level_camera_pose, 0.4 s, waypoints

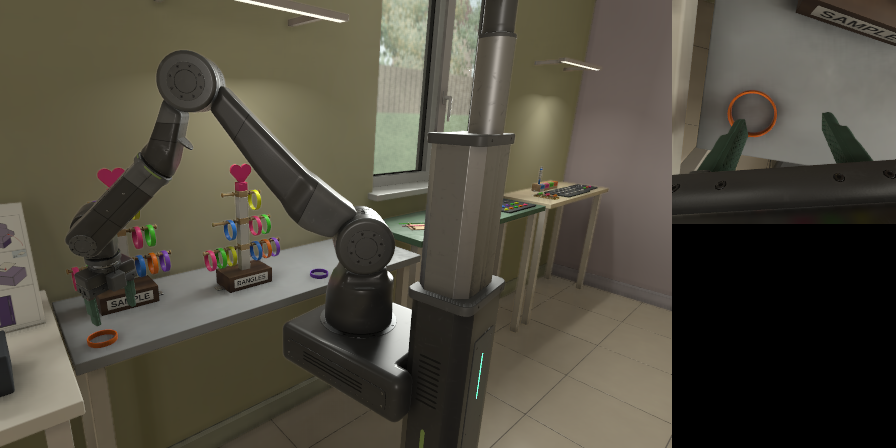R -501 457 849, -4 98 18, 50 -13 85, 76. Base. Camera 522, 1 27 96, 100 -3 0
R375614462496598518550487585076 B500500500

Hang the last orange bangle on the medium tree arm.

R370618455482598512555500583076
